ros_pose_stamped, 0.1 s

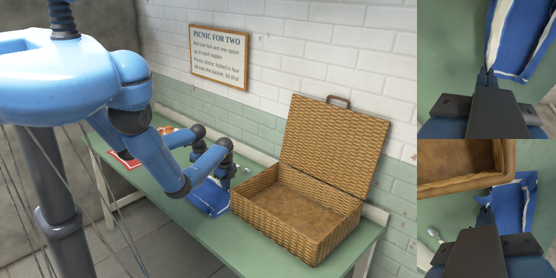R 550 -87 889, 5 0 -100, -100 1 -5, 2. L 553 85 891, 5 0 -100, -100 0 -5, 5. Base. Camera -274 -946 1772, 57 67 -47, 75 -66 -3
right_pose: {position: {x: 0.5501, y: -0.0870, z: 0.8893}, orientation: {x: -0.705, y: 0.709, z: -0.014, w: 0.018}}
right_gripper: {position: 0.0020}
left_pose: {position: {x: 0.5530, y: 0.0851, z: 0.8915}, orientation: {x: -0.706, y: 0.707, z: -0.020, w: 0.017}}
left_gripper: {position: 0.0054}
base: {forward: 0.0000, left: 0.0000, turn_left: 0.000}

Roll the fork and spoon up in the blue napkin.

right_pose: {position: {x: 0.5321, y: -0.0869, z: 0.9101}, orientation: {x: -0.705, y: 0.709, z: -0.026, w: 0.025}}
right_gripper: {position: 0.0037}
left_pose: {position: {x: 0.5346, y: 0.0856, z: 0.9116}, orientation: {x: -0.706, y: 0.707, z: -0.028, w: 0.027}}
left_gripper: {position: 0.0047}
base: {forward: 0.0000, left: -0.0001, turn_left: 0.000}
